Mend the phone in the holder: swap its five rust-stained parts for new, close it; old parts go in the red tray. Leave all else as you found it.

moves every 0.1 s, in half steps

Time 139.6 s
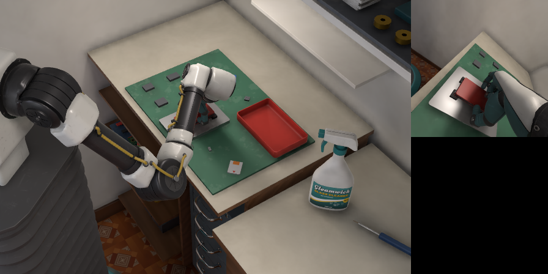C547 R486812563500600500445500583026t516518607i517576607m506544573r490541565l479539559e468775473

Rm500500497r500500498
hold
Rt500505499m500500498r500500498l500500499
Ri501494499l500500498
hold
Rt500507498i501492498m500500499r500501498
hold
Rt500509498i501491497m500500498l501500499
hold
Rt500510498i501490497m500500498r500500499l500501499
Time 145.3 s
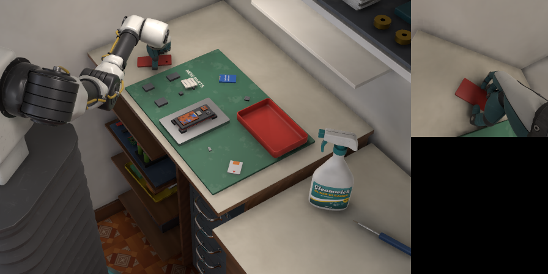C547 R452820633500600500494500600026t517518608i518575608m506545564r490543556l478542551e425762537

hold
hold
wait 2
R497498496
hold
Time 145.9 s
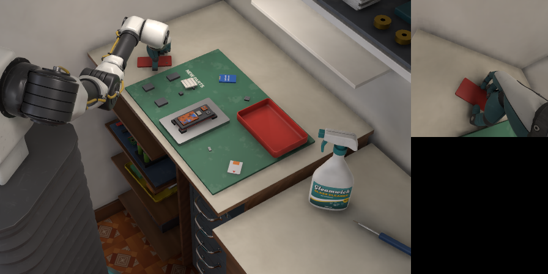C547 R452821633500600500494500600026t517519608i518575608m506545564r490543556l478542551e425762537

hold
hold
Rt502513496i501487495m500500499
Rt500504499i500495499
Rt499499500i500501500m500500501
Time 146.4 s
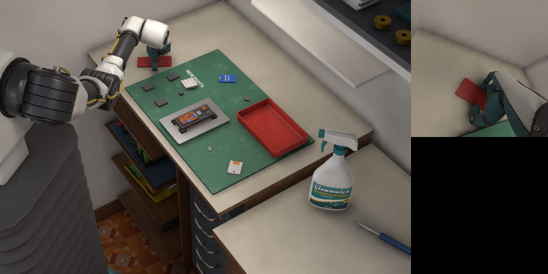C547 R452821633500600500494500600027t517518607i517575608m506545563r490543556l478542551e425762536

Rt499497501i500503500m500500501
Rt499495503i500505502
hold
Rt500498502r500500501
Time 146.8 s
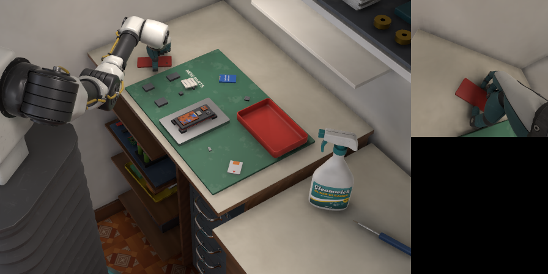C547 R452821633500600500494500600032t516515609i517580610m506545564r490543556l478542551e425762536

Rt500498501
hold
R499496496
R499492496t500498501
R498486498t500498501
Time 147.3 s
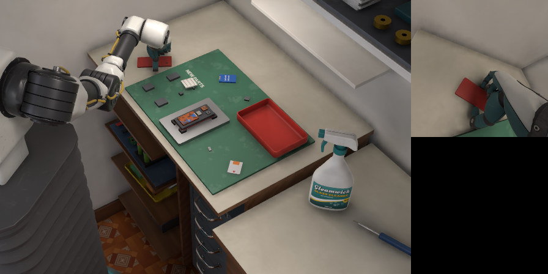C547 R452820633500600500494500600033t516514610i517580610m506545564r490543557l478542552e425762536

R498478500500500500500
R496480501t500500499i499500500m500499504r500498503l501498502
Rm500500506r500499503l500499503
Rt499501499m500500506r500497504l501498505
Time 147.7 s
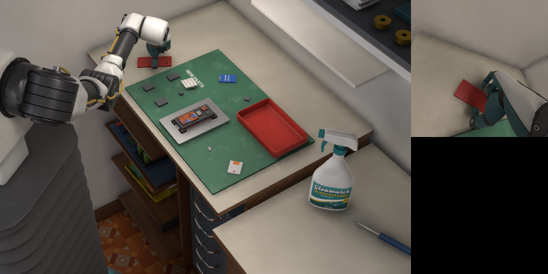C547 R452818633500600500494500600033t516513610i516580610m506544568r490541559l478541553e425762536

Ri499500500m500500506r500498504l500499503
Rm500499504
R503492490500498500500t500504497i500495497m500499503r500500504l501499503
R510484470500494500500t501504497
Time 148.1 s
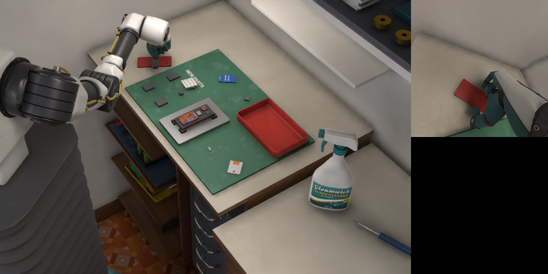C547 R453818632500600500494500600029t516516608i516577608m506543574r490540564l479539558e425763536

R520476443500490500500t501504497i501496498m500500501
R529472417500484500500t501505499i501495500l500500501
R536470400500480500500i500497499m500500499
R539470393500478500500i500497500m500501500
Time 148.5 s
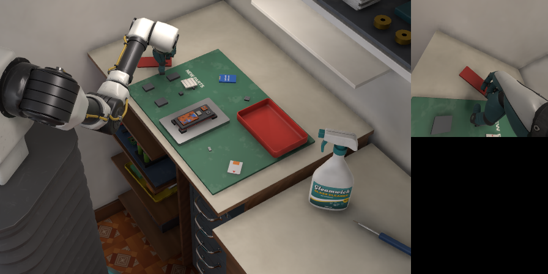C547 R458814619500600500485500599022t517521606i517573607m506543574r490540566l479539559e427773526

R541472389500476500500t500503499i500496499m500500499
R541474389498476500500t500508498i501491497m500500497r500500498l501501498
R543478389498476500500t500499500i500498500m500500501r500501500l501500500
R543482389498476500500t500498501i499503502r500500501l500500501
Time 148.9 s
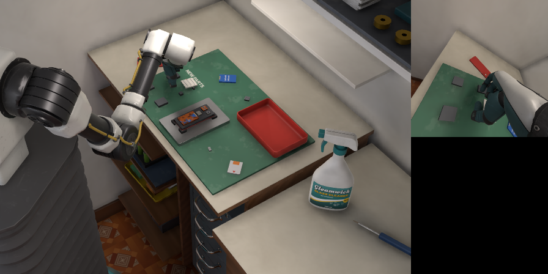C547 R467809596501600501469500595015t517525605i517567606m506543573r490540565l479539559e437781510

R543486389498476500500i499505502m500500502
R543488387498476502500
R541490389498478502500
R539494393500478502500
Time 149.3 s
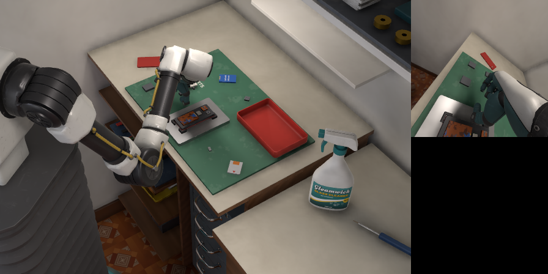C547 R474807578501600500456500590020t516522606i517571607m506544574r490540566l478539560e453782490

R534496408500482500500
R526498428500484500500
R519498449498488500500
R515500462498492500500
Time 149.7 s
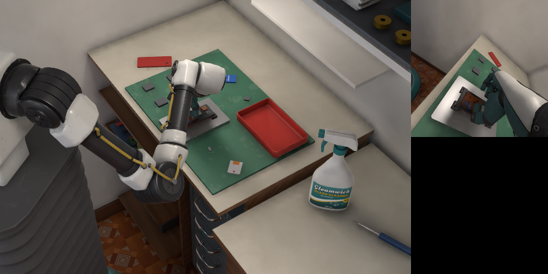C547 R481807562501600500446500584020t516522606i517571607m506544574r490540566l478539560e466776472

R509500477500496500500
R502500488
hold
hold
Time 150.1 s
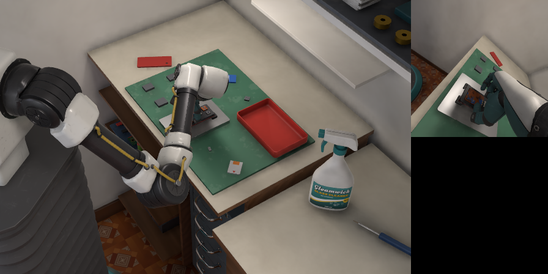C547 R482807559501600500445500583020t516522606i517571607m506544574r490540566l478539560e469773468

hold
hold
hold
R498496502
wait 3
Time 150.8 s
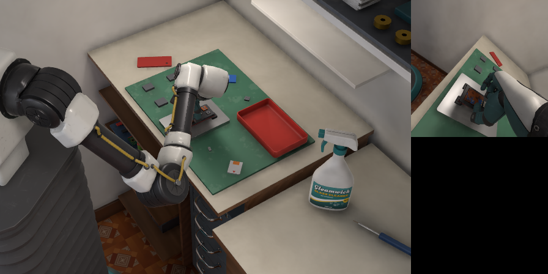C547 R482807560501600500445500583020t516522606i517571607m506544574r490540566l478539560e469773468

R498508500
R498518500
R498522500
R498518500
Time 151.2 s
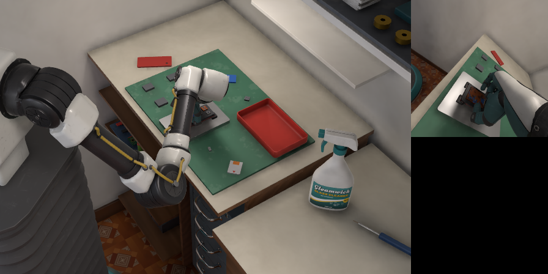C547 R482811560501600500445500583020t516522606i517571607m506544574r490540566l478539560e468775469

R498512500
R498508500
R496504501
R496500501
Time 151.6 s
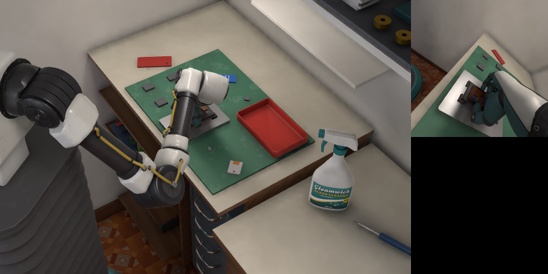C547 R482813560501600500445500583020t516522606i517571607m506544574r490540566l478539560e466776469

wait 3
Rt501505500i501495500
hold
hold
Rt500500499i500499499
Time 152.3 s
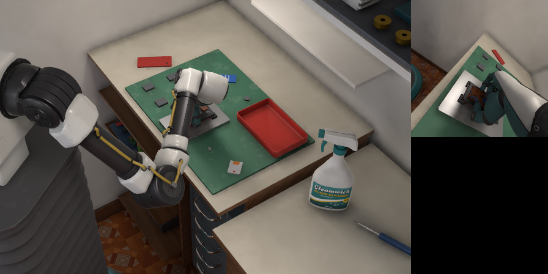C547 R482813560501600500445500583017t517524607i517569608m506544574r490540566l478539560e466776469

Rt500503498i500497498m500500498r500501498l500500498
Rm500500497r500500497l501500497
R498496500t500504499i500496499m500500497r500500497
R498494500t500505499i501495499m500500497r500500497l501501497
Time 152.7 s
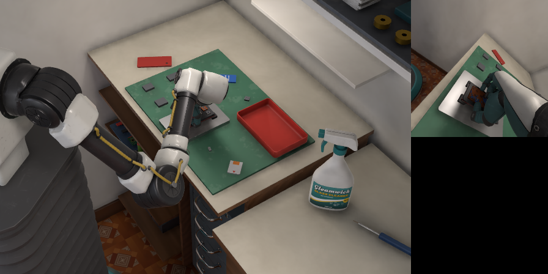C547 R482813560501600500445500583017t517524606i517569607m506544572r490540564l479539558e466776469

R498488500i501494498m500500497r500500497
R498482500t500506498i501493498m500500497r500500497l500500498
R498478500t500507498m500500497r500500497l500500498
R498476500
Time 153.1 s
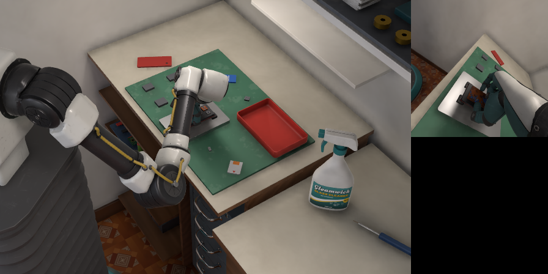C547 R482810560501600500445500583017t517524607i517569608m506544568r490540560l479540555e468775469

R498478500m500500497r500501497l500501498
R498484500
Rm500500497l500501498
Rm500501498r500501498
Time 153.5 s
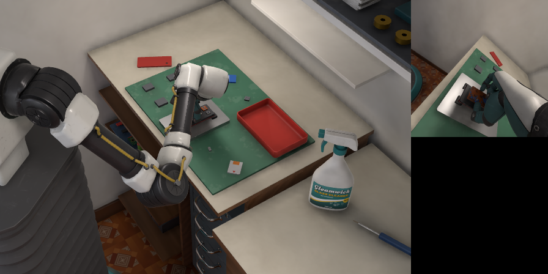C547 R482808560501600500445500583017t517524607i517569608m506544565r490541558l478541552e469774468

hold
R502498502
R520496501500508500500m500501499r499502499l500501499
R544494500500516500500
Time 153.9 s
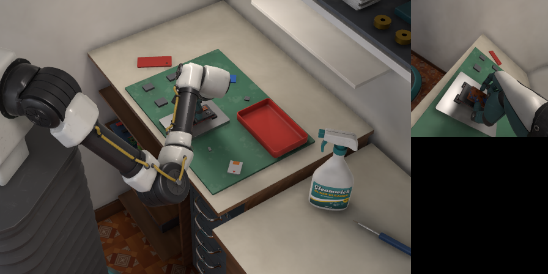C547 R484808560501600500447500585017t517524607i517569608m506545563r490542556l478542551e469773468

R576494497500526500500
R598496496500534500500
R613498496500538500500
R615498498500540500500
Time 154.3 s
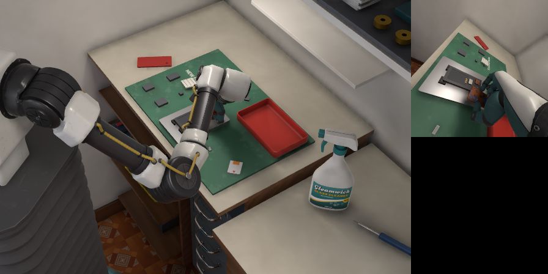C547 R503808559500600500467500594017t517524607i517569608m506545563r490543556l478542551e476767467

R615498498500540500500
R613498498500540500500
R611494498500538498500
R605490497500536498500
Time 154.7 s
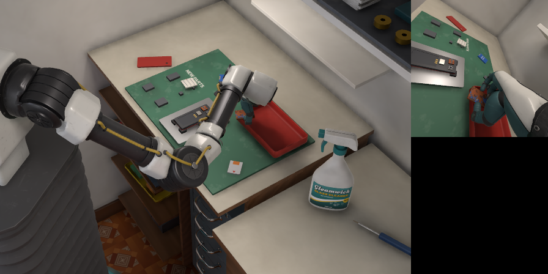C547 R522808559499600500489500599017t517524607i517569608m506545563r490543556l478542551e480763471

R579502499500528498500
R550520499500520498500
R522540499
R510542499500504498500
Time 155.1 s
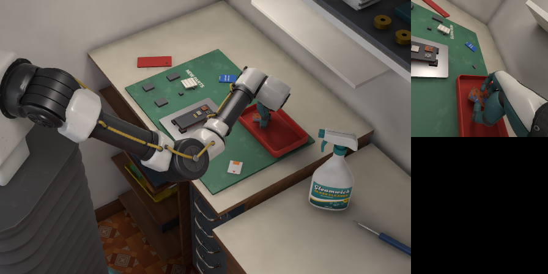C547 R535812559499600500504500600017t517524607i517569608m506545563r490543556l478542551e480762477

R500536500
R500524500
R500514500
R498508498
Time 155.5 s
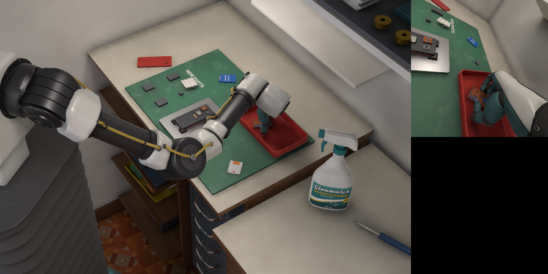C547 R536818559500600500504500600017t517524607i517569608m506545563r490543556l478542551e479764480

R498502500
R498500498500502500500
hold
R496496499
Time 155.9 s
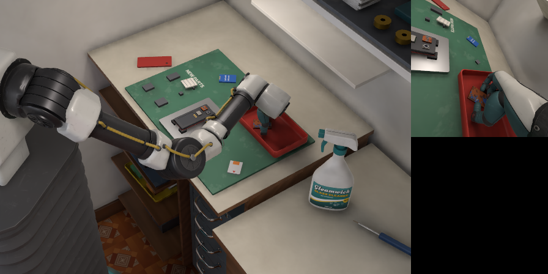C547 R535818559500600500505500600017t517524607i517569608m506545563r490543556l478542551e479764480

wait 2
Rt500503499i500496499
Rt500501500i500499500
Rt500498500i500502500
Rt500496500i500504500
hold
Rm500499504r500499502l500499501
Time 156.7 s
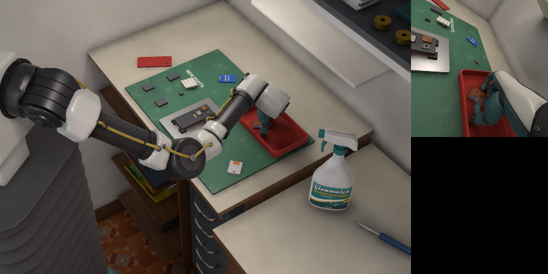C547 R535818559500600500505500600023t517521607i517572608m506545563r490543556l478542551e479764480

Rm500499506r500498506l501498505
Rm500500506r500499504l500498504
Rm500500506r501497504l501498504
R498492500m500499505r500498504l501499504
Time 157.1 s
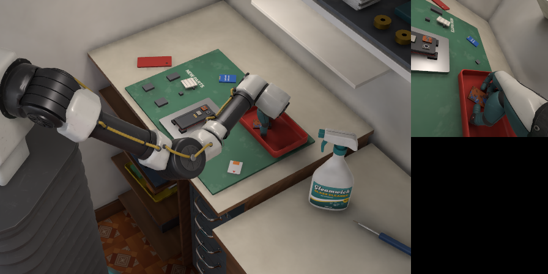C547 R535818559500600500505500600023t517520607i517573608m506544571r490540561l478539556e479764480

R498486500m500499504l501499504
R498478498m500499503r500500502l500500503
R498478498r500500502
R496486499
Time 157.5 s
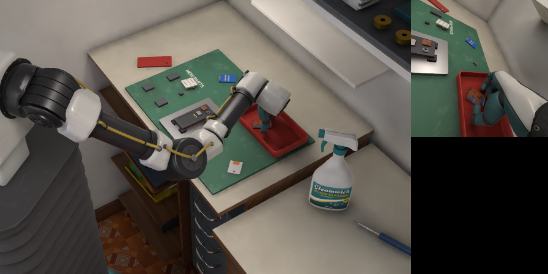C547 R536815559500600500505500600022t517520607i517573608m506543574r490539565l478539559e479763479

Rr500501501
Rr500501501
hold
R496494501t500506500i500495500
R492476501500504500500
R480458503500510500500i500495500
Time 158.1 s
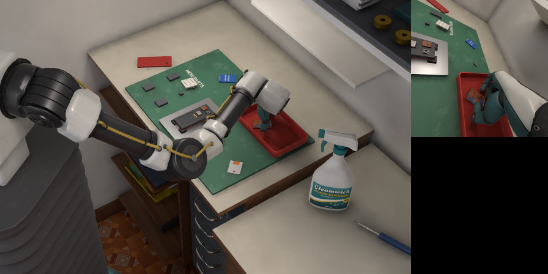C547 R535814559499600500506500600016t517524607i517569608m506543574r490540566l478539559e479763479

R451458511500528498500i501495500
R422472519500548500500
R395484527500562500500t501501499
R387484530500570500500t501503499
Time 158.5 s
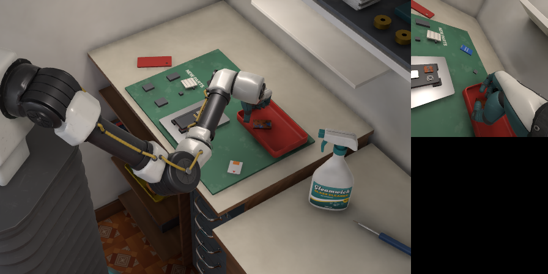C547 R526809562500600499527501596012t517526607i518565608m506543574r490540566l478539559e474770472

R385486532500572500500t500500499i500499499
R389488532500572500500t500501499i500497498m500500499r500500499l501500499
R401494526500564500500t500499500i500499499m500501500r500500501l501500500
R420498521500552500500t500503500i500498500m500500499r500500499
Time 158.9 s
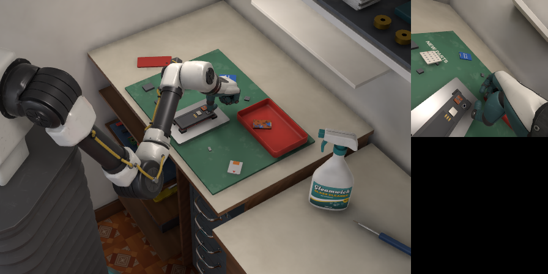C547 R502807568500600500570500571009t517528606i518563607m506543574r490540566l479539559e450785483

R441502514500538500500t500505499i500496499m500500497r500500497l500500498
R457504510498526500500t500502501i500501501m500500501r500500501l500500501
R475504506498514500500r500500501l500500501
Rt500498501
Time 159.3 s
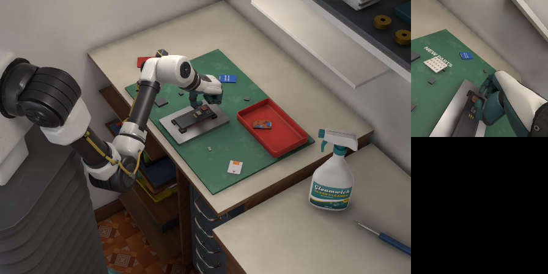C547 R493808570500600500583500556007t517531606i518563608m506543574r490540566l479539559e437788491

Rt500499500
hold
hold
R498506500
R498516500
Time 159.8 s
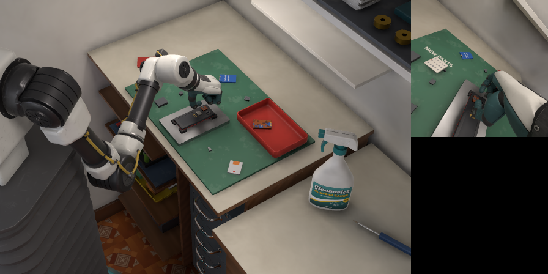C547 R493808570500600500583500555008t517530606i518564608m506543575r490540566l479539560e436788491

R496522499
R498518498
R498512498
R498508500
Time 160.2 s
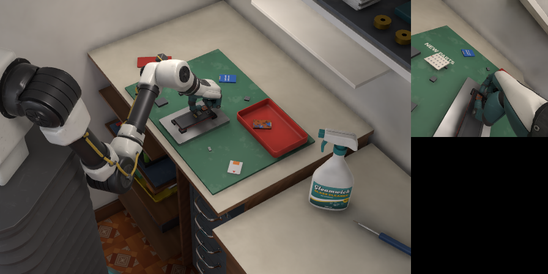C547 R493812570500600500583500555008t517530606i518564608m506543575r490540566l479539560e436788490

hold
hold
hold
Rt500504501i500495500
hold
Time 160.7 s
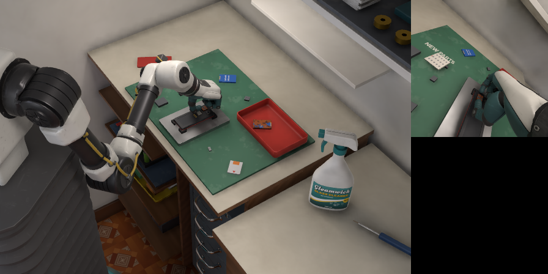C547 R493813570500600500583500555007t517531606i518563608m506543575r490540566l479539560e435788490

Ri500495500
Rt500498500i501495500
Rt500500499i500498499m500500499
Rt500503498i501496498m500500497r500500498l500500498
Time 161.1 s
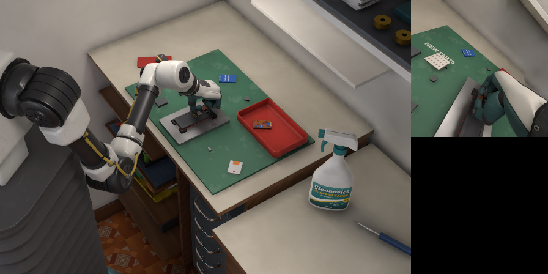C547 R493812570500600500583500555004t518532607i518559609m506543575r490540566l479539560e435788490

Ri501497497r500500497l501500497
R498500498t500506498i501495498m500500497
R498498498t500505498m500500497r500500497l501501497
R498496498m500500497r500500497
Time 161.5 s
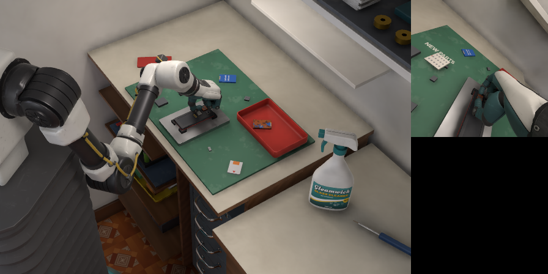C547 R493813570500600500583500555003t518533607i518559608m506544571r490540563l479539556e435788490

R498490498i501494497m500500497l500500498
R498484500t500503498i501496498m500500497r500500497l500500498
R498478500i500497498m500500497r500501498
R498472500t500502498l500501499
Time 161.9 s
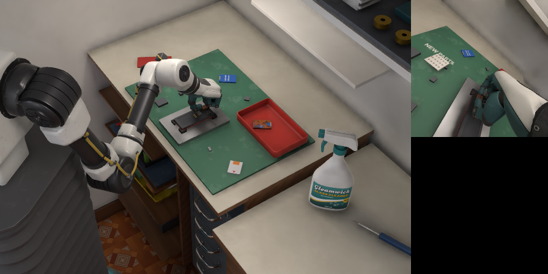C547 R493811570500600500583500555003t518533607i519559608m506544567r490540559l479540554e436788490

R498476500m500501500l500501500
R498484500t500502499m500500501r499501501l500500501
hold
hold
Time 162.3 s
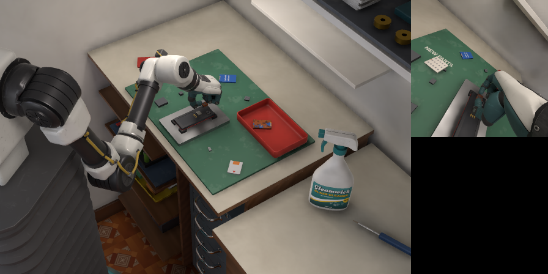C547 R493808570500600500583500555004t518533607i518559608m506544567r490541560l479540554e436788491

hold
R517494494500494498500
R540494484500486498500
R569494474500478500500
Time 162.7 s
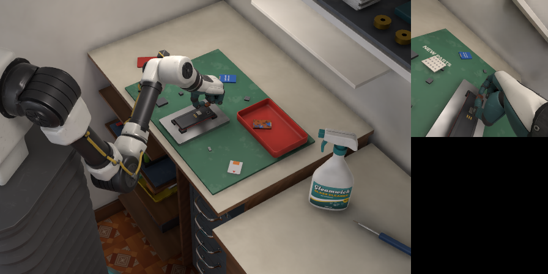C547 R496808569500600500581500559003t518533607i518559608m506544567r490541560l478540554e441787489

R588496467500472500500
R600498462500468500500
R602498461500468500500
R602498461502466500500t500503498i501495498
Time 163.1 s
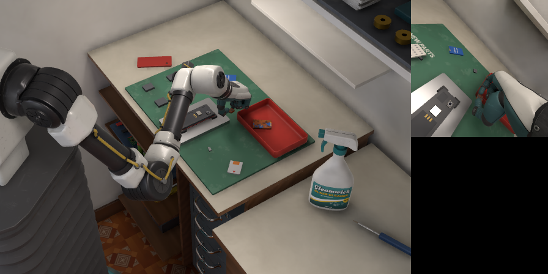C547 R515808562500600499568500573003t518533607i518559608m506544567r490541560l478540554e462779476

R602498461502466500500m500501499r500500499l500501499
R600502462502468500500t499504498r500501498l500501498
R592508465500470500500i501494497m500501498r500501497
R573516474500476500500m500500497l500501498
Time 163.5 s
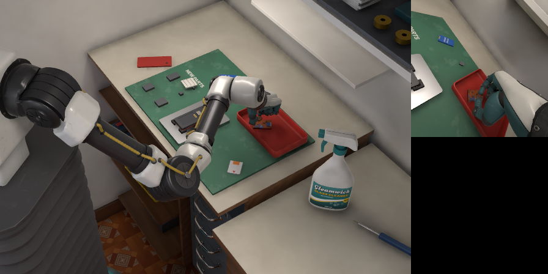C547 R532809556500600500553500585004t518533607i518559608m506544566r490542559l478541553e477766468

R550522483500482500500r500501498
R529526490502490500500m500500498
R517526492500494498500
R507522495500496498500t501504498i501495498
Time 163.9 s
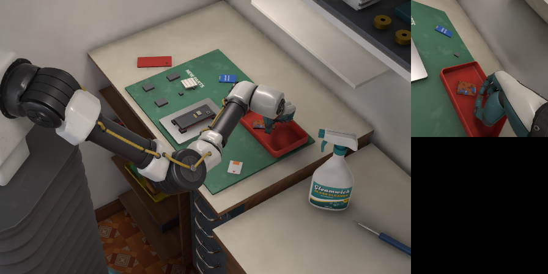C547 R542814553500600500543500590004t517533607i518559608m506545563r490543557l478542552e479764471

R504518497t501502498i501496498m500500501r500500501
R502512498m500500503r500499502l501499502
R500508498t500502499m500499504r500499503
R498502500l501499502
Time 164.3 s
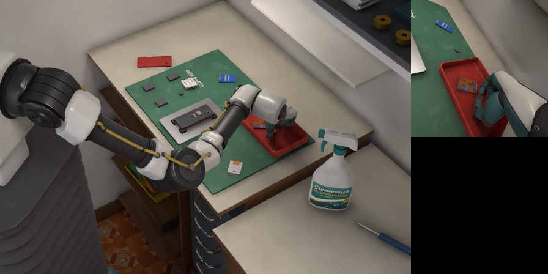C547 R543818552500600500542500591004t518533607i518559608m506544566r490542558l478541553e478765472

hold
hold
hold
hold
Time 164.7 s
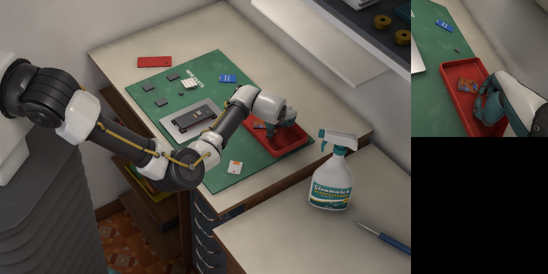C547 R543818552500600500542500591004t518532607i518559608m506544567r490542560l478541554e478765472

Ri500498499m500500501l500500501
Rt500501500i500499500l500500501
Rt500499500i500501500m500500499l500500499
Rt500496500i500503500m500500499l500500499
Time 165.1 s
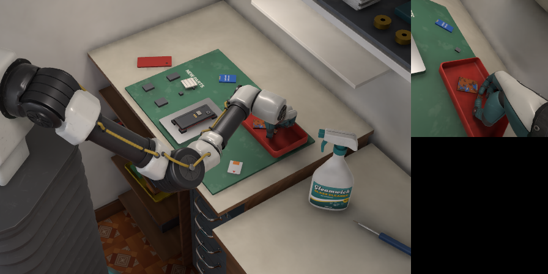C547 R543818552500600500542500591004t518532607i518559608m506544567r490542560l478541554e478765472

Rt500495500i500505500
Rt500498500i499505500m500500503r500500502l501499502
Rm500500505r500498503l501499504
Rm500500506r500498504
